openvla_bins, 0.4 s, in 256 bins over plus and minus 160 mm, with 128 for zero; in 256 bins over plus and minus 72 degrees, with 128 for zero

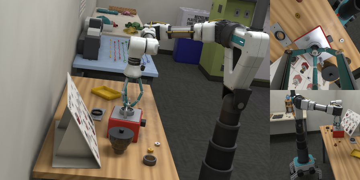R -33 68 1643, -14 93 34, 41 36 -84, 24, tips 0 -20 199, 15 9 199, -16 9 199. Base. Camera 772, 14 -93 -33

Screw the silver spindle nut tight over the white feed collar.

129 123 126 128 128 128 55 128 126 128 130 129 128 126 129 128 128 128 128
